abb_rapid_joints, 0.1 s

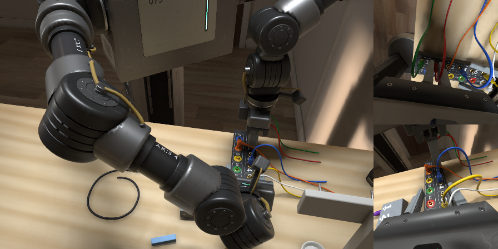R joints 93 11 -127 71 -17 73 -137, 473 -9 35, -71 55 -44, 61 79 0, 60. L joints 114 5 -117 120 -58 10 74, 408 62 47, 0 0 -100, 79 -61 -1, 11. Torso joints 600. Base. Camera 798 -320 586, -65 33 -68, 45 89 0
T_ROB_R: MoveAbsJ [92.6,10.7,-126.7,71.0,-17.3,73.5,-137.5], vmax, fine, tool0;
T_ROB_R: g_MoveTo 59.8;
T_ROB_L: MoveAbsJ [114.4,5.2,-116.7,119.9,-57.6,10.1,73.9], vmax, fine, tool0;
T_ROB_L: g_MoveTo 10.6;
Set_torso [600.4];
Set_base [0.0,0.0,0.0];

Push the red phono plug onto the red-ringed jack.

T_ROB_R: MoveAbsJ [92.0,10.6,-126.6,70.5,-17.2,73.8,-137.5], vmax, fine, tool0;
T_ROB_R: g_MoveTo 49.8;
T_ROB_L: MoveAbsJ [114.4,5.3,-116.6,119.9,-57.5,10.0,73.9], vmax, fine, tool0;
T_ROB_L: g_MoveTo 0.0;
